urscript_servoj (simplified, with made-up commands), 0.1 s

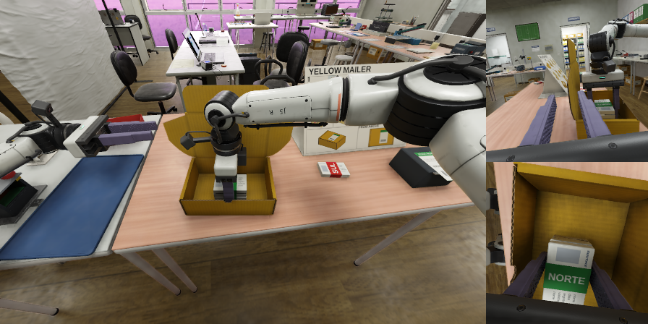R joints 101 2 -108 77 -74 76 -19, 461 37 816, -2 -1 -100, 100 0 -2, 70. L joints 61 59 -65 64 -12 78 -94, 547 250 974, 16 -99 -1, -99 -16 4, 40. Torso joints 268. Base. Head 0 44. Camera 152 0 1240, 72 0 -70, 0 -100 0
right: servoj([1.7592, 0.0339, -1.8846, 1.3438, -1.2901, 1.3330, -0.3259])
right: rq_move(116)
left: servoj([1.0668, 1.0305, -1.1293, 1.1162, -0.2146, 1.3662, -1.6439])
left: rq_move(176)
set_torso([0.268])
set_base([0.000, 0.000, 0.0000])
set_head([0.0019, 0.7695])

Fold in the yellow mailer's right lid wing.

right: servoj([1.7726, 0.0365, -1.8749, 1.3454, -1.2803, 1.3467, -0.3270])
left: servoj([1.0666, 1.0311, -1.1292, 1.1170, -0.2145, 1.3659, -1.6440])
set_base([0.000, 0.000, -0.0002])
